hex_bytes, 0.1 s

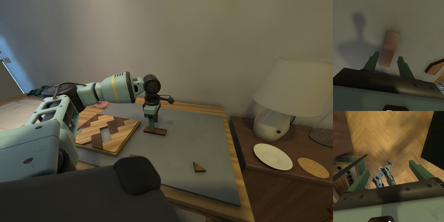R 363 298 -325, 1 100 0, 0 0 -100, 110. L -63 380 484, 0 100 0, -21 0 -98, 53. Base. Head 55 32. Camera 446, 0 53 85, 100 0 0

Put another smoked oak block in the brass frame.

8008008008008008000008127FD80880280D81E847800800800800800
